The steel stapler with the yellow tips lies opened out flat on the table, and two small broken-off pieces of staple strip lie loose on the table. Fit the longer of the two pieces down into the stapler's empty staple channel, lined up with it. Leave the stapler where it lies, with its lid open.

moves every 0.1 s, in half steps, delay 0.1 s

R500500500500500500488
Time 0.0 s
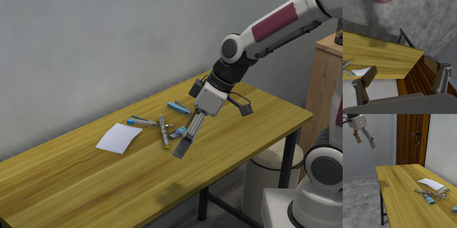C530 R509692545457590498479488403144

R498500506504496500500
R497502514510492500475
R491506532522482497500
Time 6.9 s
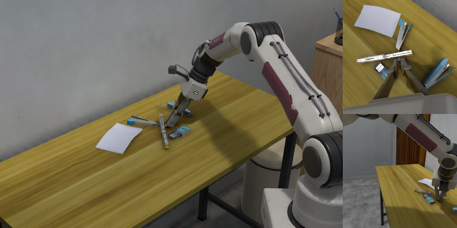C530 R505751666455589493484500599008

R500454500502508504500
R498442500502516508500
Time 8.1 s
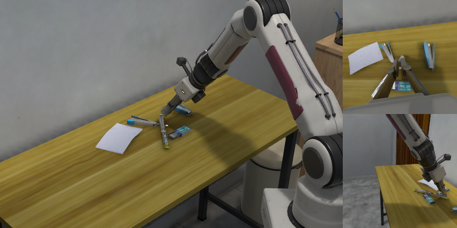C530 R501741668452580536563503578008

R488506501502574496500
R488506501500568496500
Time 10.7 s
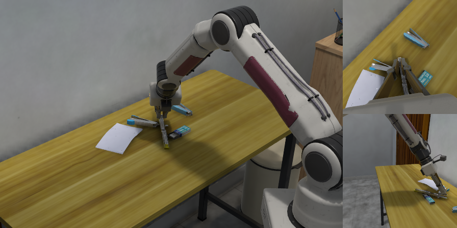C530 R497745669494582557599500510008

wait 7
R500504500
R500506500
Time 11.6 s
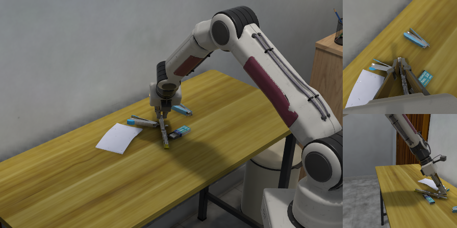C530 R497745669494582557599500510008

R500508500
R500506500
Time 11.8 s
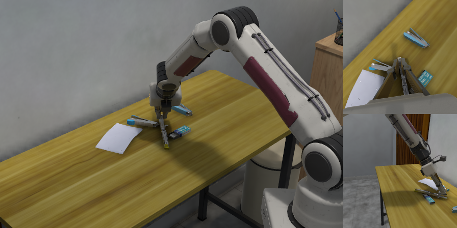C530 R497746669494582557599500510008

hold
hold
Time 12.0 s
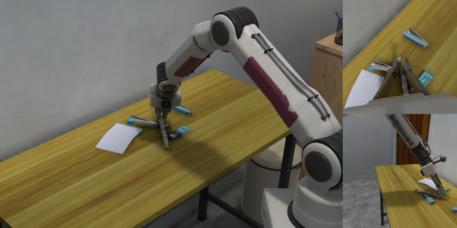C530 R497746669494582557599500510008

R500502500
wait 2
R500502500500500500506
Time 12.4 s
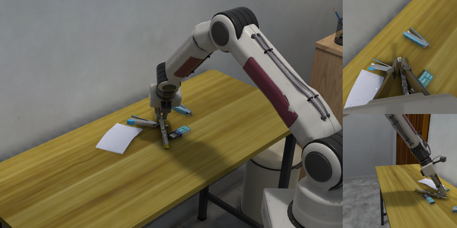C530 R497746669494582557599500510008

hold
hold
hold
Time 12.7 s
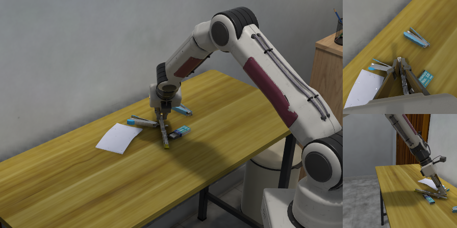C530 R497746669494582557599500510009

hold
hold
